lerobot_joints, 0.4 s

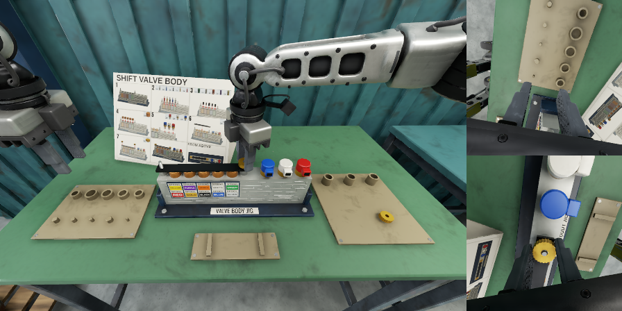R joints 109 26 -106 96 -74 82 -40, 443 -84 150, 0 0 -100, -96 -29 0, 29. L joints 119 56 -109 102 -74 92 -53, 436 274 203, 0 1 -100, 99 -12 0, 36. Torso joints 438. Base. Head -8 40. Camera 124 -12 441, 76 -10 -64, -13 -99 0
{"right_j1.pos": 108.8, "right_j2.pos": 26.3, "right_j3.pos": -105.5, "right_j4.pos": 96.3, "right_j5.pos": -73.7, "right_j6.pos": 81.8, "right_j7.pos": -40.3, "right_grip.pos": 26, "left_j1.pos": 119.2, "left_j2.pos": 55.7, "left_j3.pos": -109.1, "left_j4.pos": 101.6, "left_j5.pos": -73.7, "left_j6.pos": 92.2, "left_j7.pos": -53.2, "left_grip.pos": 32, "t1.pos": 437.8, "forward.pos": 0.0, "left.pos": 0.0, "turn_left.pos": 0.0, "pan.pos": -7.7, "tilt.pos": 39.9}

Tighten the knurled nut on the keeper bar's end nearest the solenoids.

{"right_j1.pos": 112.0, "right_j2.pos": 25.0, "right_j3.pos": -109.9, "right_j4.pos": 95.8, "right_j5.pos": -70.6, "right_j6.pos": 78.6, "right_j7.pos": 7.6, "right_grip.pos": 0, "left_j1.pos": 119.1, "left_j2.pos": 55.7, "left_j3.pos": -109.1, "left_j4.pos": 101.5, "left_j5.pos": -73.7, "left_j6.pos": 92.2, "left_j7.pos": -53.3, "left_grip.pos": 32, "t1.pos": 438.0, "forward.pos": 0.0, "left.pos": 0.0, "turn_left.pos": 0.0, "pan.pos": -7.8, "tilt.pos": 39.9}
